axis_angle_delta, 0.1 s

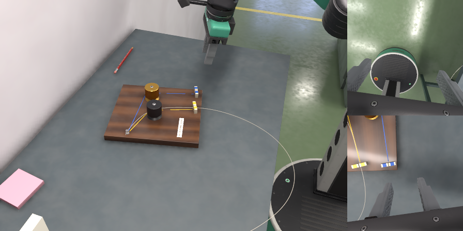R 157 -574 136, -6 -16 -98, -92 -37 12, 41. L 577 -29 287, 0 0 -100, 0 -100 0, 110. Camera 925 -415 603, -71 -24 -67, -32 95 1

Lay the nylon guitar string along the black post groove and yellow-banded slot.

right position: -1.4 -1.1 0.9; rotation: 0.68 -0.27 0.68 2.2
left position: 0.0 -0.1 0.0; rotation: -0.18 -0.97 -0.17 0.1
